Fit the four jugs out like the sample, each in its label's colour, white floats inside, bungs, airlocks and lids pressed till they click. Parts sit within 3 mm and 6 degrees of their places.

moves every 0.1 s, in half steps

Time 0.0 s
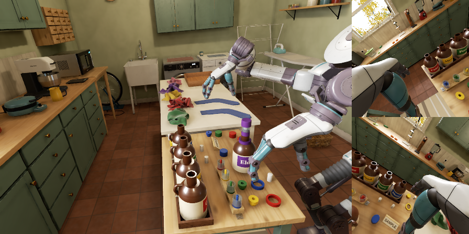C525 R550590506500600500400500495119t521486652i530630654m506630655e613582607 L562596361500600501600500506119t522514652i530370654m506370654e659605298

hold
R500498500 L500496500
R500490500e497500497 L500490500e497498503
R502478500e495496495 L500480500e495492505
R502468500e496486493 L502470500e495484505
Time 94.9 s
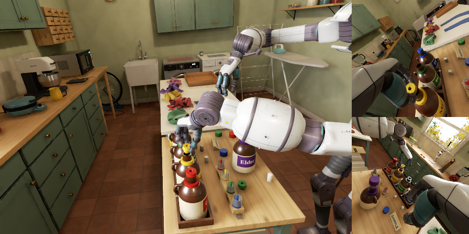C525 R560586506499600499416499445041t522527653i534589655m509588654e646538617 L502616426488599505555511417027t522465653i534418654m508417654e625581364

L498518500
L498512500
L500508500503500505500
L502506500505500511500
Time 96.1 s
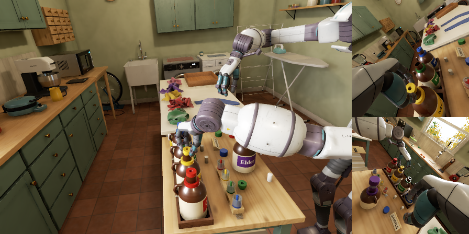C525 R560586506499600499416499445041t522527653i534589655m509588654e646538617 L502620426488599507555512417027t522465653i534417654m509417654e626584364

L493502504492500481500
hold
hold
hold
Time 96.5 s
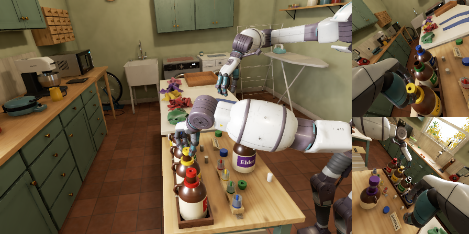C525 R560586506499600499416499445041t522527653i534589655m509588654e646538617 L501620426495600504555506417027t522465653i533418654m509417654e622580367

hold
hold
L496504501498500492500t502484496i499510498m500507498
L494506501495500487500t501494499i499503499m500502499
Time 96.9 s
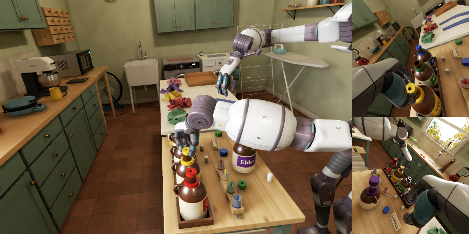C525 R560586506499600499416499445041t522527653i534589655m509588654e646538617 L501620426498600503555504417028t522465653i534417655m509416654e621579368

L495506503495500489500t500501500i500499500m500500499
Lm500499500
Lt500501500i500499500
Lm500499500
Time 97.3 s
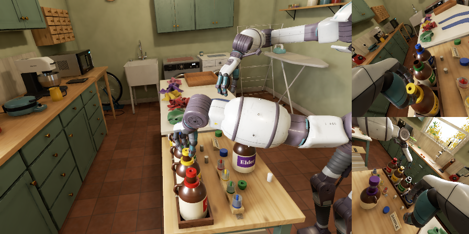C525 R560586506499600499416499445041t522527653i534589655m509588654e646538617 L501621426501600502556501417032t522467653i534415655m509415654e619577371

L500488500t500502500i500497500m500497500
L500478500t500504500i499496500m500495500
L500470500499500502500i499496500
R500500500 L503474495t500503500i500499500m500499500
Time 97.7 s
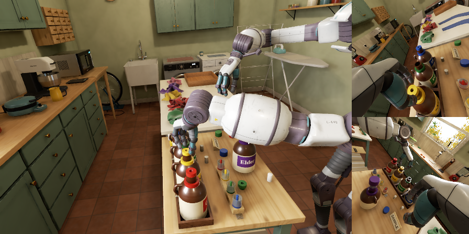C525 R560586506499600499416499445041t522527653i534589655m509588654e646538617 L501617426500600501556501417039t521471653i533411655m509410654e619576370

L512484483498500500500
L518494469t500501500
L519506469
L513514478
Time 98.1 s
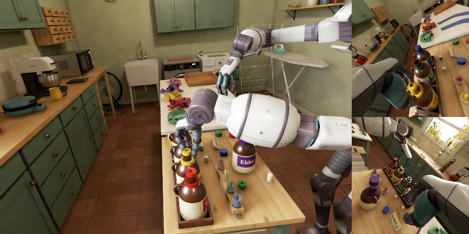C525 R560586506499600499416499445041t522527653i534589655m509588654e646538617 L504616420500600500556500417040t521472653i534412655m509411654e622577365

L508522490e508504490
L501526498
L500532500
L500540500i500499500m500500501
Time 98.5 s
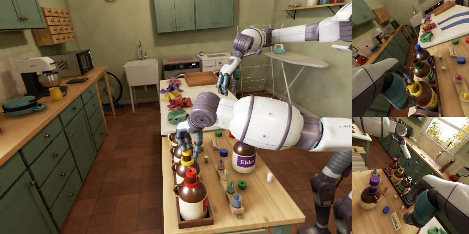C525 R561586506499600499416498445041t522527653i534589655m509588654e646537617 L505617421499600502556502417038t521472653i533414654m509413653e622577364

hold
L501534498
L501510498i501497502m500498502
L501486498i501496502
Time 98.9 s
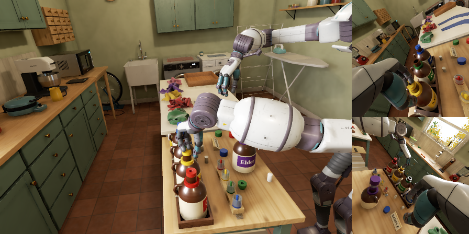C525 R561587506499600499416499445041t522527653i534589655m509588654e646538617 L505617420499600503556503417039t521472653i533413654m509412654e623578364

L500482498
L500484500
Li500501500
Lm500501499
